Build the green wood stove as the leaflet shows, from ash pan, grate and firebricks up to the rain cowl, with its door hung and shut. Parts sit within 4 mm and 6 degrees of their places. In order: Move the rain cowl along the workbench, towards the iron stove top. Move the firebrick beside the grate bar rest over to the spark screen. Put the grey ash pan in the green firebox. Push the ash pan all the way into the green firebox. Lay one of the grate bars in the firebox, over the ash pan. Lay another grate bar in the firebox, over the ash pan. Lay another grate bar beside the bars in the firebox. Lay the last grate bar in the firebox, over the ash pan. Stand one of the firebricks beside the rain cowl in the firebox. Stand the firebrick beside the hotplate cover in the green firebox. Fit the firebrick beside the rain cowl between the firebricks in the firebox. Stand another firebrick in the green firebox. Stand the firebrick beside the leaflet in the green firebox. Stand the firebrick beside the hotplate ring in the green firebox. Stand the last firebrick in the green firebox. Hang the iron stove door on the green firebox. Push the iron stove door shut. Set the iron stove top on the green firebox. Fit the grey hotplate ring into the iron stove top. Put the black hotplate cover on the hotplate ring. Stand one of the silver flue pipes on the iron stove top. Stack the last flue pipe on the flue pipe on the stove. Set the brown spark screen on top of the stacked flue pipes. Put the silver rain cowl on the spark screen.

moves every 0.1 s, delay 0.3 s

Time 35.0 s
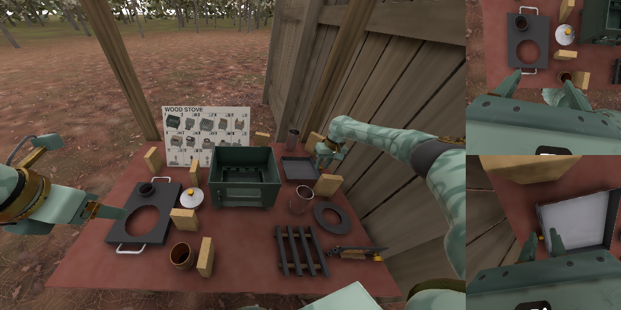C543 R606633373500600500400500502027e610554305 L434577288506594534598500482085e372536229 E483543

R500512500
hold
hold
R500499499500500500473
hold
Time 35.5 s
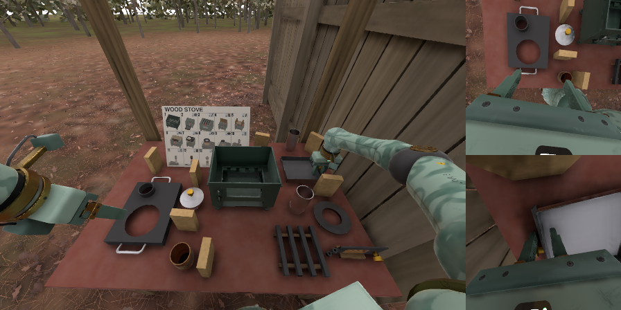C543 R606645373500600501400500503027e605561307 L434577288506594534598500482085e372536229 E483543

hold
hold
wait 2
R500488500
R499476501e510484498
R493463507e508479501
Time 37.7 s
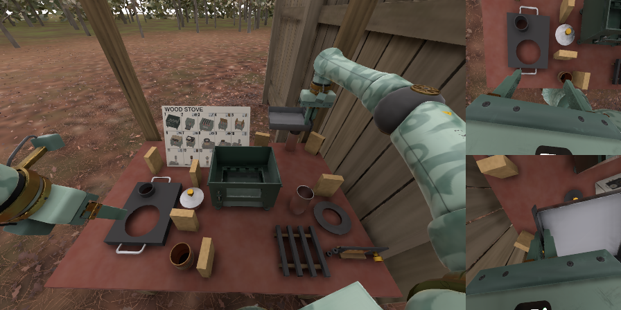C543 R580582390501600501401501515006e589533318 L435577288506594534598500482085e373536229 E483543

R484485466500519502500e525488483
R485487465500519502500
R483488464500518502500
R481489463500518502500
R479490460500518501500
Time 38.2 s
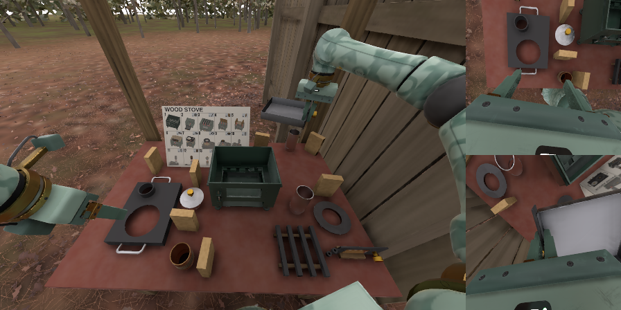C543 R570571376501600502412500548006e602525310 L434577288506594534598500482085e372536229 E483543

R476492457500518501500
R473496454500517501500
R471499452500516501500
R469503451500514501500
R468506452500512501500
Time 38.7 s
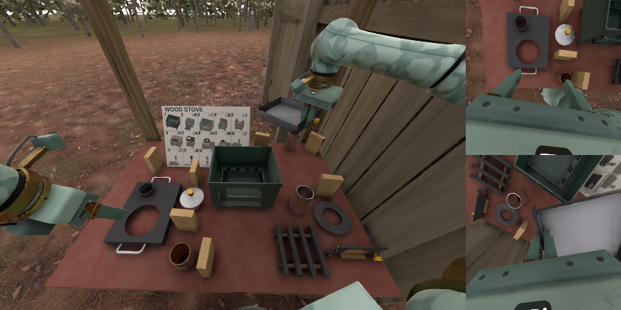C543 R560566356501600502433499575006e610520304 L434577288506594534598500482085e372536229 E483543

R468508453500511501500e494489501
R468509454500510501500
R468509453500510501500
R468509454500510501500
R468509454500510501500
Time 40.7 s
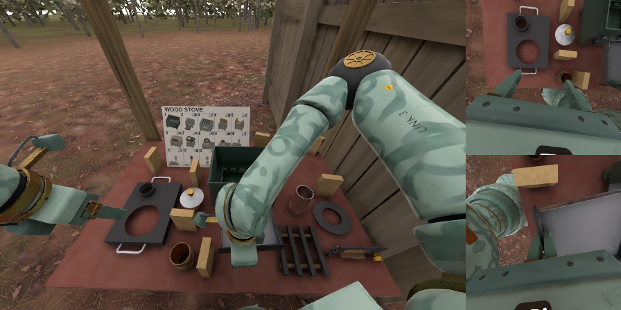C543 R508611280500600500494500600006e556523321 L434577288506594534598500482085e372536229 E483543

R501513498
hold
R500499500
hold
hold
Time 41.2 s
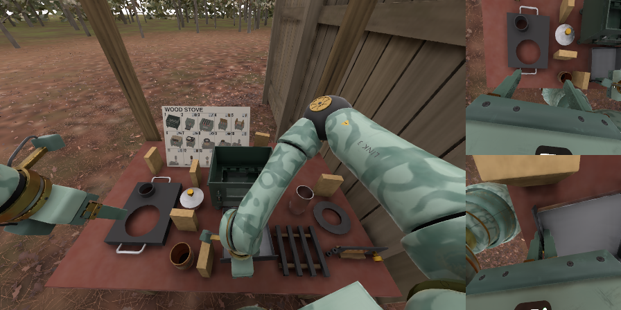C543 R508633280500600500494500600006e553540322 L434577288506594534598500482085e372536229 E483543

R499499503502500500500
R497499507503500500500
R498498511
R500498512502500500500
R503498508
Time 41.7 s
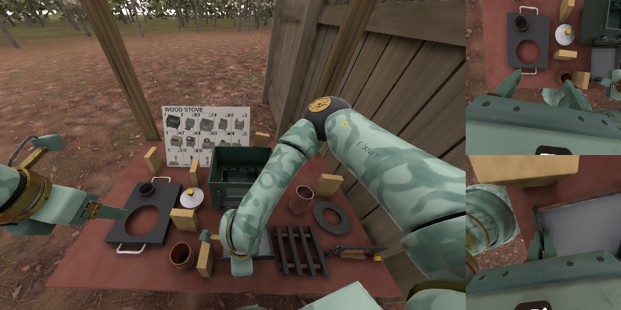C543 R508634281500600501494500600006e553540322 L434577288506594534598500482085e373536229 E483543

R505498504502501500500
R501498505502503499500
R497499508501504499500
R497499506
hold
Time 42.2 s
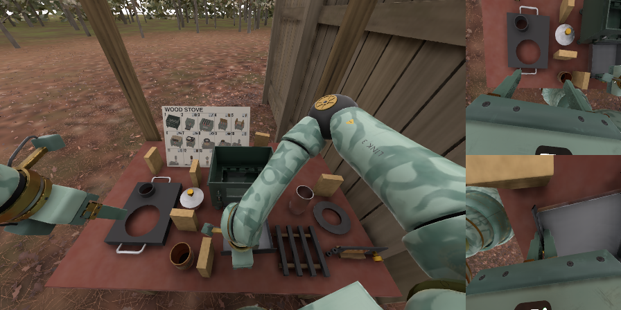C543 R508634285499600502495498600006e556539322 L434577288506594534598500482085e373536229 E483543

hold
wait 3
R501498501
R502498501
hold
hold
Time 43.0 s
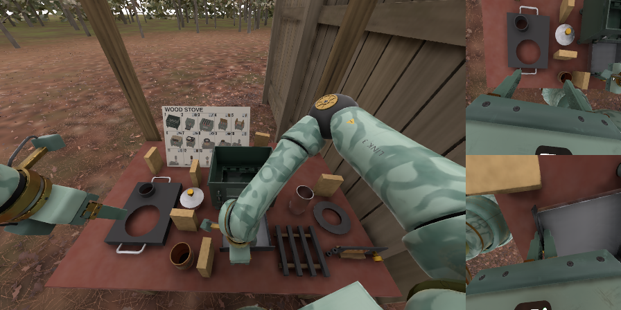C543 R507634287500600502497498600006e556539322 L434577288506594534598500482085e373536229 E483543

hold
R498498510501503499500
R496498520501504499500
R497498527501503500500
R499499530501502500500
R500499531
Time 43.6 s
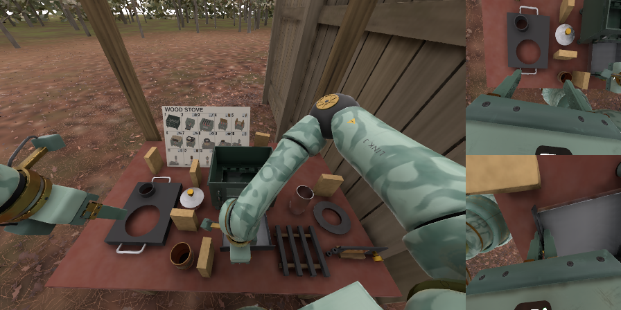C543 R507634289500600501498499600006e557539322 L434577288506594534598500482085e373536229 E483543

R500498530
R500498528
R501499524
R501499514
hold
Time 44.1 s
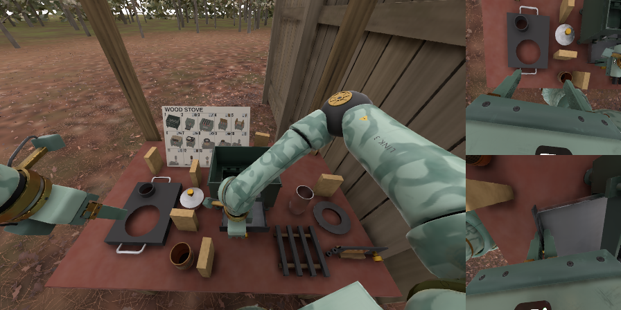C543 R506634304500600501501499600006e562538322 L434577288506594534598500482085e373536229 E483543

hold
hold
R501499500500500500515
R502498500500501500512
R502488500
R501477499501500500500
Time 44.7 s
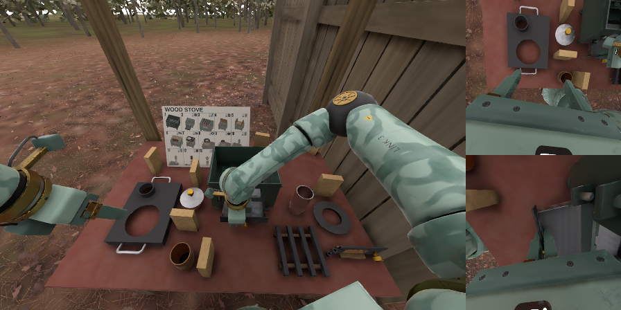C543 R506634310500600501501499600006e564538322 L434577288506594534598500482085e373536229 E483543

R503472493504500499500
R506474486508500499500
R509485477513500499500
R511498471517500499500
R511509472517500500500
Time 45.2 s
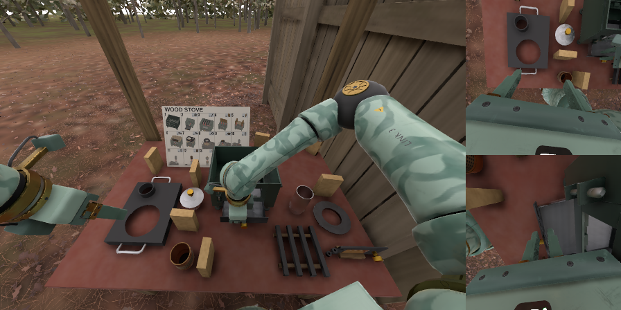C543 R507628310500600502502498600018e566531322 L434577288506594534598500482085e373536229 E483543

R509516478514500500500
R506522489508500500500e486532502
R502524502e511541503
R501516514e526532503
R501506521e530518501
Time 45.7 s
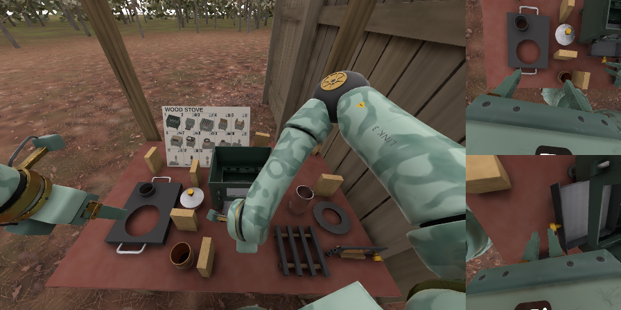C543 R512626297500595530501470595018e552530321 L434577288506594534598500482085e373536229 E483543

R501501525e529510500
R501500525e523504500
R501500523
R500500521
R500499516
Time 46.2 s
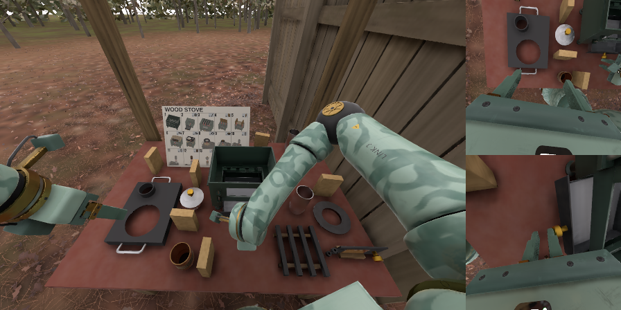C543 R513633303501595532501468595017e563543322 L434577288506594534598500482085e373536229 E483543

R500499511
R500499506
hold
hold
R501495493
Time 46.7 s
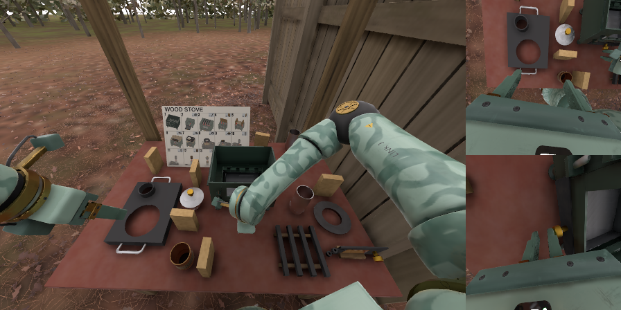C543 R513633314501595532501468595017e568543322 L434577288506594534598500482085e373536229 E483543

R502488484500500500500
R501477481
R500468484
R500461490
R500456494
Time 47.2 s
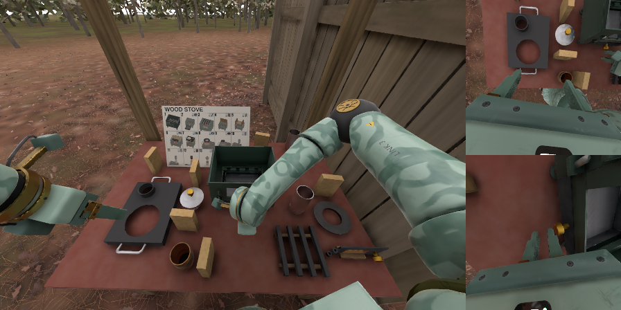C543 R513630311501595531501469595018e568541322 L434577288506594534598500482085e373536229 E483543

R500452497
R500450499500501499500
R500449500
R500449500
R500449500
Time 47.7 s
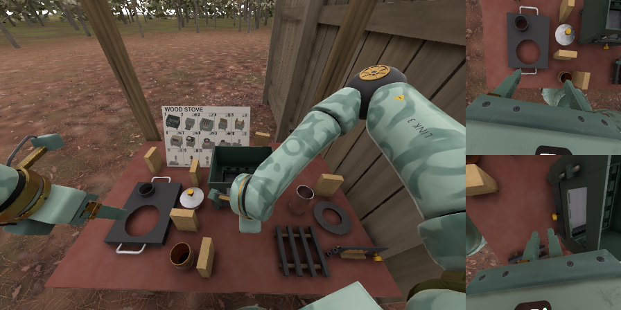C543 R513609306500595531501469595018e569524321 L434577288506594534598500482085e373536229 E483543

R500449500
R500449500
R500449500
R500449501
R500452501
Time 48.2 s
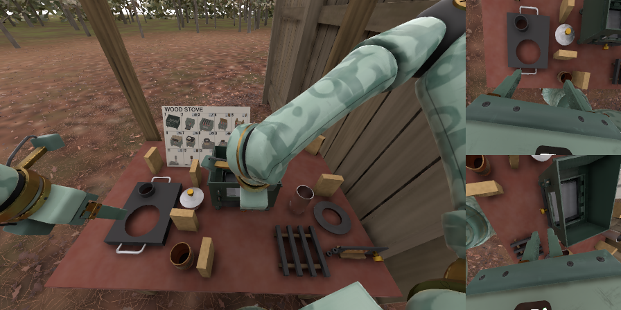C543 R513582306501595531502469595018e575503313 L434577288506594534598500482085e373536229 E483543

R500462500
R499473500
R500486500
R500495500
hold
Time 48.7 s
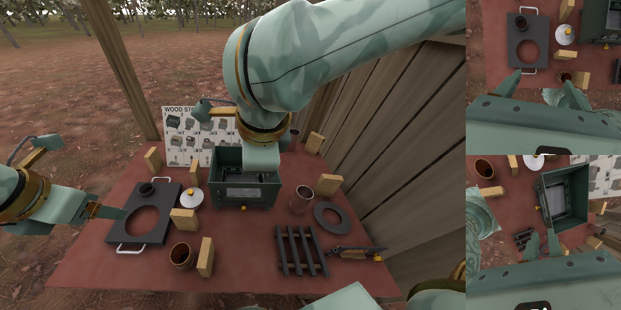C543 R513557306501595531502469595018e582490303 L434577288506594534598500482085e372536229 E483543

hold
hold
B500499493
B500498482
B500496469
B499494456
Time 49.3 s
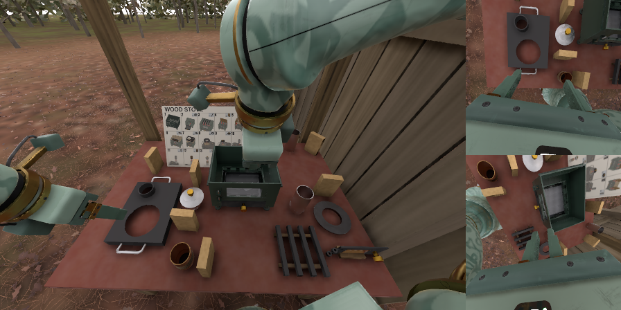C543 R513554306501595531502469595018e583489302 L434577288506594534598500482085e373536229 E483543

B499493445
B499492437
B499491430
B499491425
B499490423
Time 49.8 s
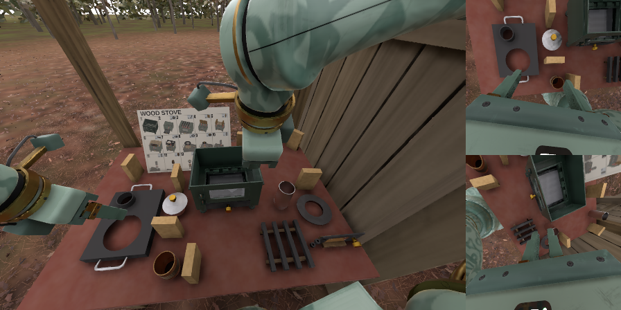C543 R513554306501595531502469595018e583489302 L435577288506594534598500482085e373536229 E483543

B499490423
B499491426
B499491431
B499492438
B499493448
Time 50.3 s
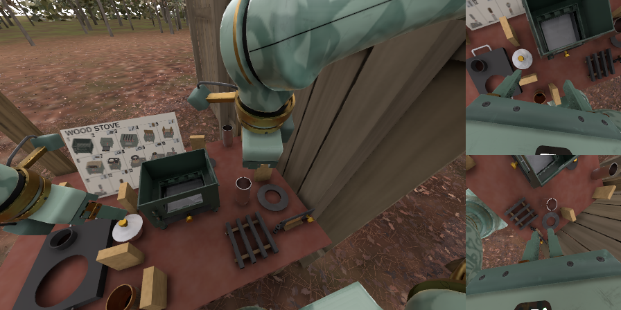C543 R513554306501595531502469595018e583489301 L434577288506594534598500482085e372536229 E483543

B499495459
B500497472
B500498485
hold
hold
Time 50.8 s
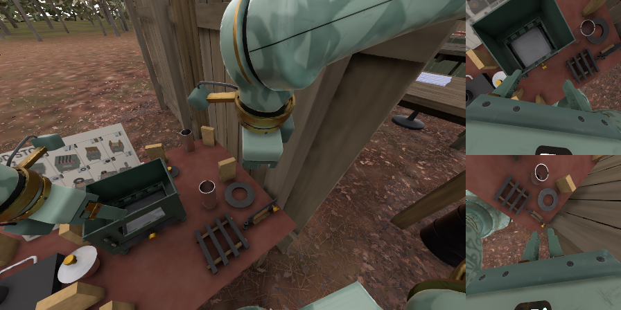C543 R513554306501595531502469595018e583489301 L434577288506594534598500482085e372536229 E483543

L501501499500499500496 B500500500
L506508499499497500500
L514517499497493499490
L521526499495489499500
L527533499494486499492
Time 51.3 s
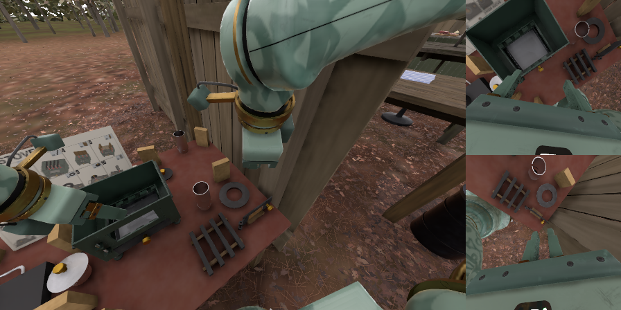C543 R513554306501595531502469595018e583489302 L435577288506594534598500482083e373536229 E483543

L529536498493485499500
L530538498493484498492
L530537498494484498500
L530537497494484498492
L531537497493485498500
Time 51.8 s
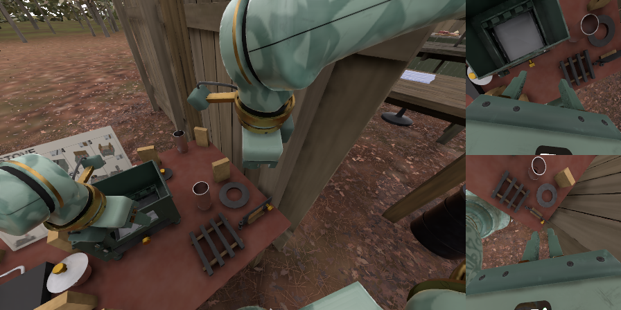C543 R513554306501595531502469595018e583489301 L446592287501597526600498503065e379540245 E483543

L531537498493485498492
L530536498494485498500
L531536497494484498493e529528518
L530536497494484498500
L529535498494485498496
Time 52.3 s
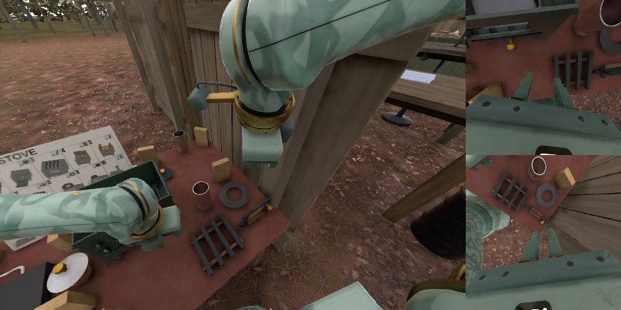C543 R513554306501595531502469595018e583489301 L462612287498599513595497532041e393549263 E483543

L524528499495488498500
L516518499497492498500
L508509499498496499500
hold
hold
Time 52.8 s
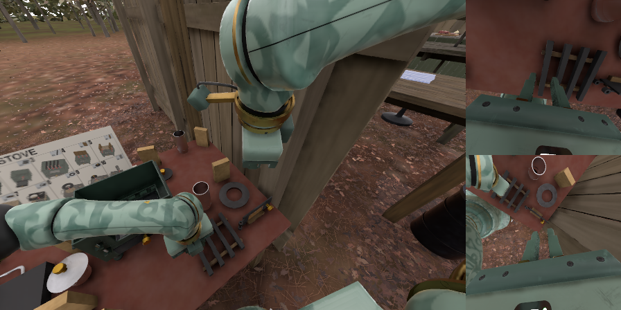C543 R513554306501595531502469595018e583489301 L477630286499600501582500557030e408563270 E483543

hold
L497510500
L494520500501500499500
L495523500
L498521500
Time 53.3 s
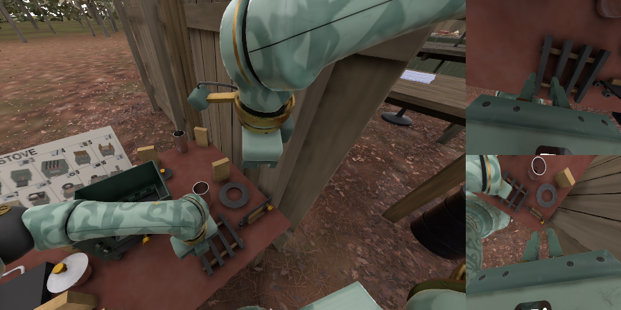C543 R513554306501595531502469595018e583489302 L479633286500600499580501559030e410564271 E483543

L500513499
hold
hold
L500499500500500500470
hold
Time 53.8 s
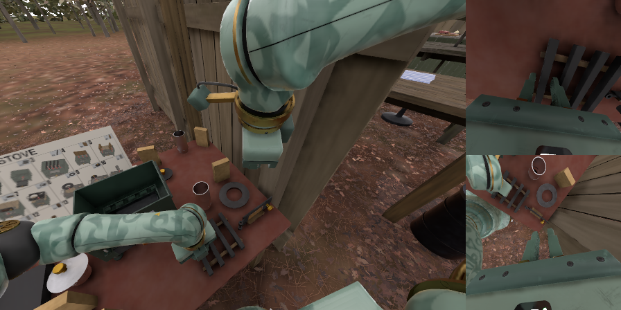C543 R513554306501595531502469595018e583489302 L477643286500600500580500560030e410571267 E483543

hold
hold
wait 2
L500488500
L500475500
L501462500
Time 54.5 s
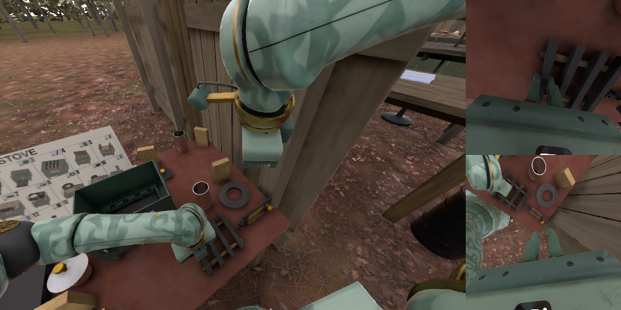C543 R513554306501595531502469595018e583489302 L477643286500600500580500560013e410571267 E483543

L501452499
L500445499
L499443500e496460509
L497443500e495461505
L493444502
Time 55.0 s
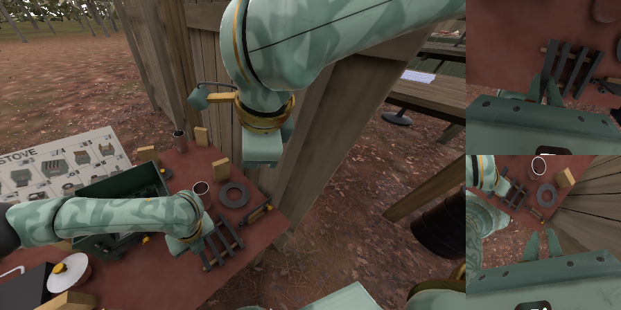C543 R513554306501595531502469595018e583489301 L477626286501600500580499559013e408561271 E483543

L479452505499500501500
L464462509
L453473512499500501500
L447481514499499502500
L445484515499499502500e470495470
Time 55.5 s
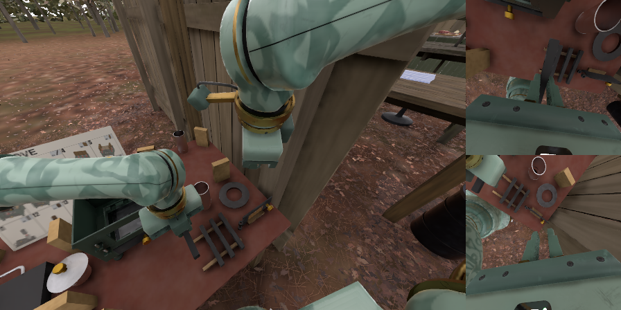C543 R513554306501595531502469595018e583489301 L473600287500600500580500559013e403540271 E483543

L446485514498500502500
L445485514
L444484514499500502500
L444484514
L446486514499499502500
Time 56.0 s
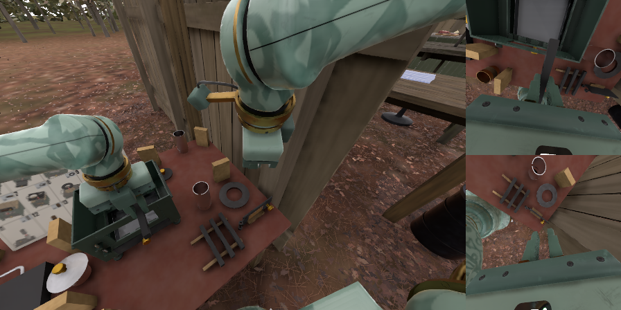C543 R513554306501595531502469595018e583489301 L443589294498600497580503559013e387534256 E483543

L448490514499499503500
L451497512
L464511508
L478524505500500501500
L491531502e499522499
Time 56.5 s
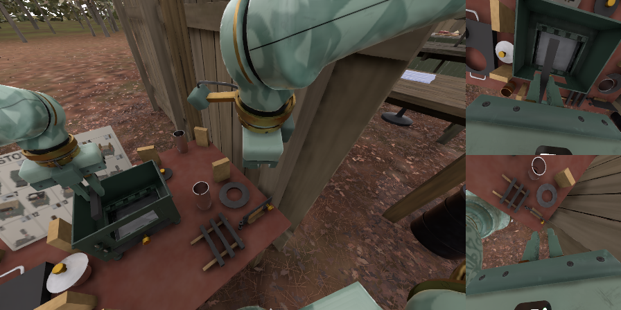C543 R513554306501595531502469595018e583489301 L415583301495600496580506560013e379532244 E483543

L497533501
L499534500
L500534499
L500534499
L501534499
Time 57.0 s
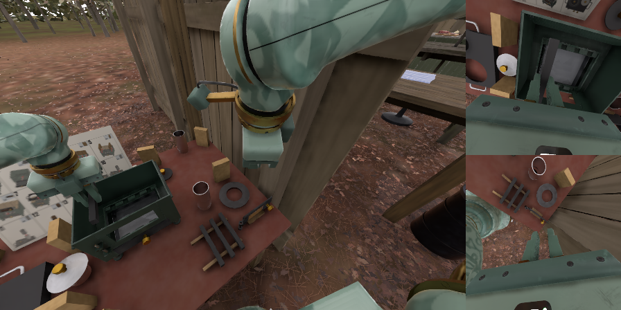C543 R513554306501595531502469595018e583489301 L407597303494600495580507560013e378541242 E483543

L501530499
L500524499
L500513500
hold
hold
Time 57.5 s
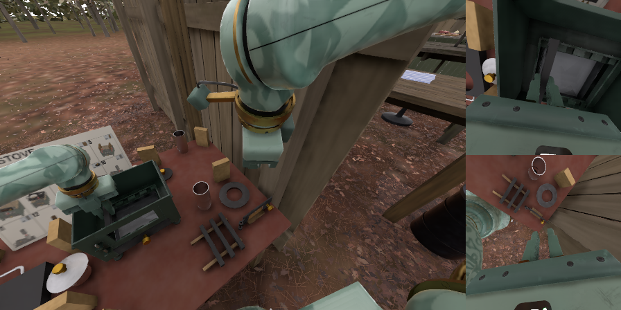C543 R513554306501595531502469595018e583489301 L407615303494600495580507560013e379550242 E483543

hold
L500499499
hold
L502502497501500501500
L504505496502501502500
L504506495502501502500
L503505496502501501500
